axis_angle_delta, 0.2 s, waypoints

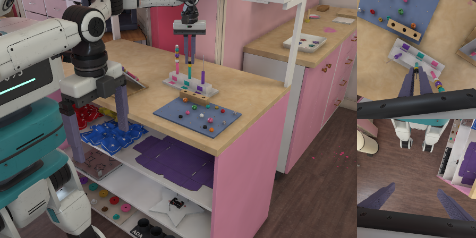R 371 37 235, 0 0 -100, 0 100 0, 128. L 150 767 129, 0 1 -100, -88 -47 -1, 14. Base. Camera 853 -380 665, -47 71 -52, 84 55 -1

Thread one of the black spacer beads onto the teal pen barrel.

right position: -0.1 0.1 0.0
left position: 0.0 0.0 0.1; rotation: -0.51 0.12 -0.85 0.8; gripper: 3.0
base: 0.0 0.0 0.0
